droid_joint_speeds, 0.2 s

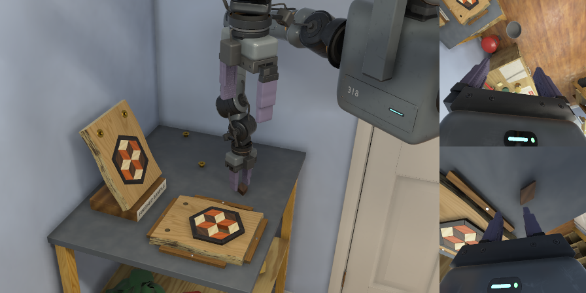R joints 32 87 -87 126 -42 -31 17, 188 -392 913, 0 0 -100, -99 -14 0, 44. L joints 146 -5 -139 64 -79 71 139, 530 72 1472, 0 0 -100, 0 100 0, 94. Torso joints 744. Base. Camera 1003 701 1839, -48 -72 -50, -84 55 2

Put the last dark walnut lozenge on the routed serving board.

[-0.24, 0.35, -0.18, -0.01, 0.57, 0.13, 0.02, 0.53, 0.00, 0.00, 0.00, 0.00, 0.00, 0.00, 0.00, 0.00, 0.000, 0.000, 0.000, 0.00]
